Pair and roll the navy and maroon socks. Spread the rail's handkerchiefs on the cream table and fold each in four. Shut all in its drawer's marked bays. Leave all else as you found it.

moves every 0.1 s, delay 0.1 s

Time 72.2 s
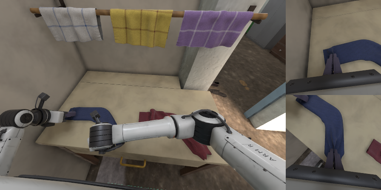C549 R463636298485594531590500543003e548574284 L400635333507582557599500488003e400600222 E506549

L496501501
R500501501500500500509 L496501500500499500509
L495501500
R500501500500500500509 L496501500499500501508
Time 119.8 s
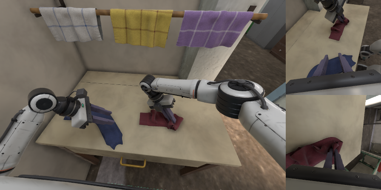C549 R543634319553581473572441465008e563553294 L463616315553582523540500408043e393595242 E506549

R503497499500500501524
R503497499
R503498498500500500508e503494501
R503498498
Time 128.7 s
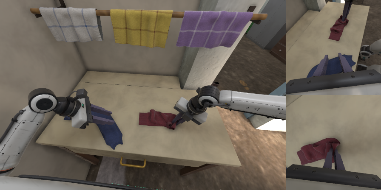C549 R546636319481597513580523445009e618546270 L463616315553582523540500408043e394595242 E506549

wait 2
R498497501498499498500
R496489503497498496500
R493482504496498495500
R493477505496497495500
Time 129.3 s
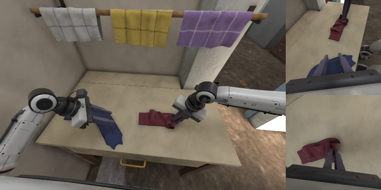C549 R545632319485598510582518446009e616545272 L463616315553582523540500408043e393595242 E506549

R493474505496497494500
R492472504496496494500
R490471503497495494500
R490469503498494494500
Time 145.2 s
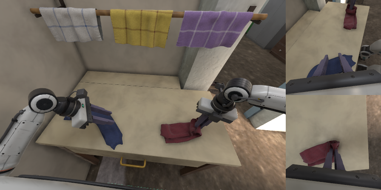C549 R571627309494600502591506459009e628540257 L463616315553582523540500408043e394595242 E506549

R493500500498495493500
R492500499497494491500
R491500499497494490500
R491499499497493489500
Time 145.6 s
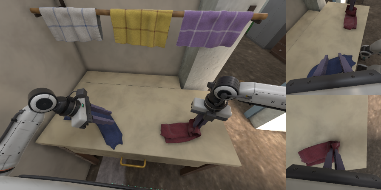C549 R569626309502600500593498464009e622539265 L463616315553582523540500408043e393595242 E506549

R490499499497492489500
R489500499497492488500
R489501499497492488500
R489502499498492488500
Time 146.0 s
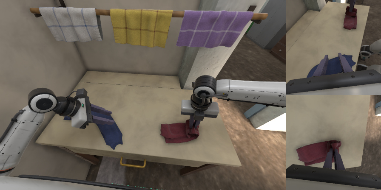C549 R564626308522598496595478476009e612538276 L463616315553582523540500408043e393595242 E506549

R489503498498491488500
R489504498498491488500
R489505499498491489500
R491505499499492489500
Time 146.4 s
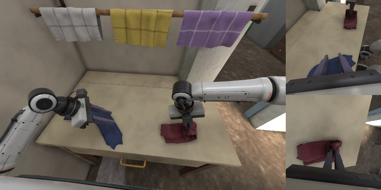C549 R559628308540592497591460490009e598540286 L463616315553582523540500408043e393595242 E506549

R492506499500492489500
R492507499500493490500
R493507499500494491500
R495506499500494491500
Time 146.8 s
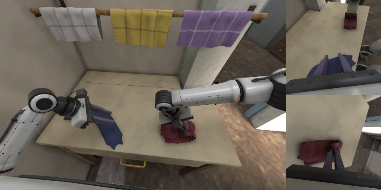C549 R555630307554584501584446500009e585543292 L463616315553582523540500408043e393595242 E506549

R496506500500495492500
R496506500500496494500
R497504500500497497500
hold
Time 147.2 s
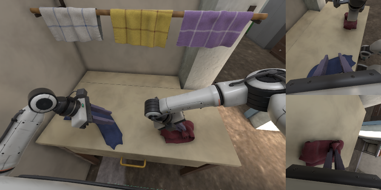C549 R553633307564577506577436506009e576546294 L464616315553582523540500408043e394595242 E506549

hold
hold
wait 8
R501500499500500501509
R502499500499500501511
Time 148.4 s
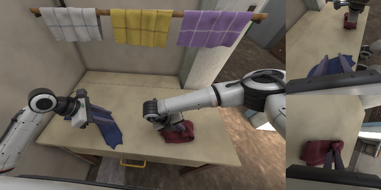C549 R553633307564576507576435507009e575546294 L463616315553582523540500408043e394595242 E506549

R503498500
R503497500500500501523
R503496500
R503496501500500500508
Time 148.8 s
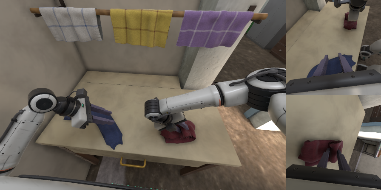C549 R554632307563577506577436507032e577545294 L463616315553582523540500408043e393595242 E506549

R503497501499500500500
R503498500
hold
R500499500
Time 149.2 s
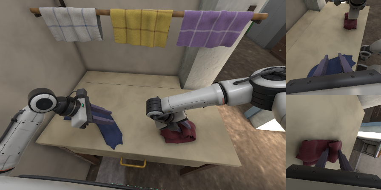C549 R555630307563577506577436508040e578544294 L463616315553582523540500408043e393595242 E506549

hold
hold
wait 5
R498498500
R495495499500500501500
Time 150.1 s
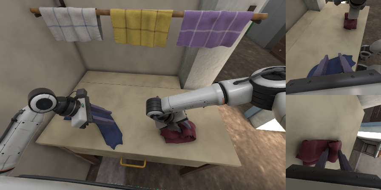C549 R555630307563577506577436508040e578544294 L463616315553582523540500408043e393595242 E506549

R493492499500500502500e496489502
R492491500500500502500e496487502
R491491500500500502500e495486502
R491491499500500502500e493489502
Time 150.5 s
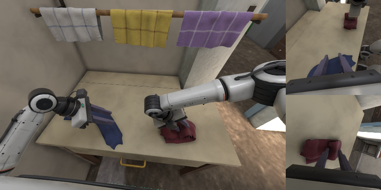C549 R552627307561579506578438508040e577541294 L463616315553582523540500408043e394595242 E506549

R491490499500500502500e497492501
R492491499e497493501
R493492499500500501500e497494501
R494494500500500501500e498498500
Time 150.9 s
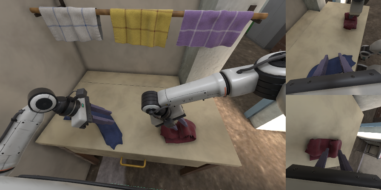C549 R548622307559580506580440508040e575535295 L464615315553582523540500408043e393595242 E506549

R497496500
hold
hold
hold
R502496502499500504503
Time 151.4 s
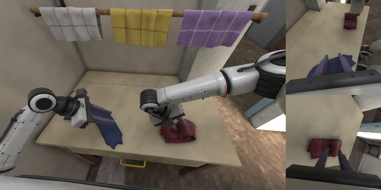C549 R547621307559581506580441508040e575535295 L463616315553582523540500408043e393595242 E506549

R503492504499500508506
R504489506499500510500
R504489506499500511510
R503489506499500512500
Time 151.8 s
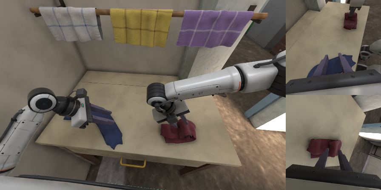C549 R548618308551586505586449508043e582532293 L463616315553582523540500408043e393595242 E506549

R502490506499499512500
R500492507502497511500
R498494508506494511500
R498495509508493511500
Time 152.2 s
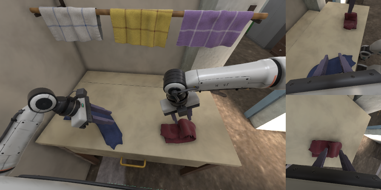C549 R548614311534594506593465510050e595529288 L463616315553582523540500408043e393595242 E506549

R498494509508492511503
R498494510509492512500
R497494510509492512500
R497494509509491512500
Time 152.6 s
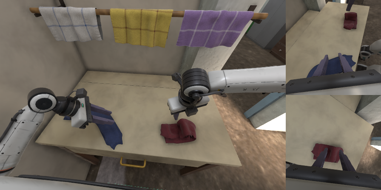C549 R548611315516596522596480518050e607528280 L464616315553582523540500408043e394595242 E506549

R496494509509491512503
R495494509509491513500
R495494508509491513500e525504472
R495494508509491513500
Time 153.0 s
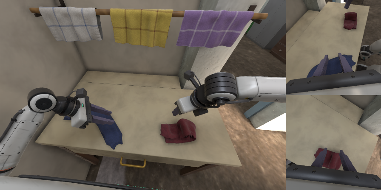C549 R546608319494593536595495530054e619531269 L463616315553582523540500408043e393595242 E506549

R494494508510492513500
R493494507510492513500
R492494506509491512503
R492494506508492512500
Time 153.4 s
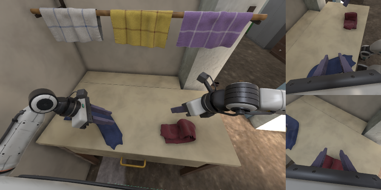C549 R543606323471583547590508542054e628534257 L463617315553582523540500408043e394595242 E506549

R492495506508492512500
R492495505509492511500
R492496504508493511500
R491496504507493510500
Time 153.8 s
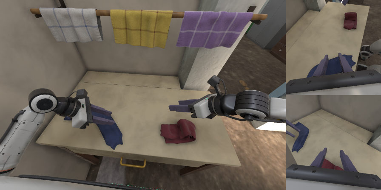C549 R540604325451570552582517555057e632538248 L463616315553582523540500408043e394595242 E506549

R491496503507494509500
R491497502507494509500
R491497502506494509500
R491497501505495508500e498491507
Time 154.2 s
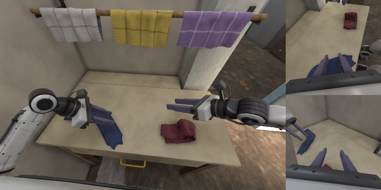C549 R536602326437556553573521565057e633540245 L463616315553582523540500408043e394595242 E506549

R493498502504496506500e497490509
R497498502503498503500e499493505
hold
hold
